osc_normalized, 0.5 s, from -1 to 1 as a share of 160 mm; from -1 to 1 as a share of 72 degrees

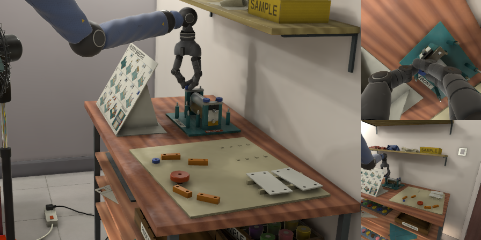R 950 -423 898, 0 -5 -100, 6 -100 5, 0, tips 0 -16 175, 15 -7 170, -15 21 178. Base. Camera -1007 -1558 1464, 82 49 -30, 52 -85 4

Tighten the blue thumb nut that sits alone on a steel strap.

[0.007, -0.015, -0.002, -0.004, -0.001, -0.290, 1.00, 0.000, 0.000, 0.000, 0.000, 0.000, 0.000, 0.000, 0.000, 0.000, 0.000, 0.000, 0.000]
